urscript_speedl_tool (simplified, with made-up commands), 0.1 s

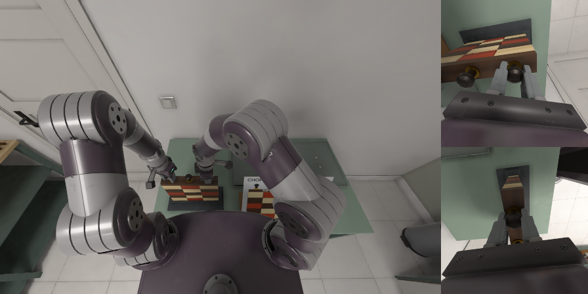R -55 653 300, -1 100 0, 8 0 -100, 27. L -227 654 300, 2 100 1, -95 2 33, 28. Base. Head 0 54. Camera 948, 0 81 58, 100 0 0

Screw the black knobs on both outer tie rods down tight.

right: speedl(in_tool([0.000, 0.000, 0.000, 0.03, 0.00, 2.07]), a=5)
right: rq_move(255)
left: speedl(in_tool([-0.004, -0.002, 0.002, 0.02, 0.00, 2.08]), a=5)
left: rq_move(254)
set_base([0.000, 0.000, 0.00])
set_head([0.00, 0.00])
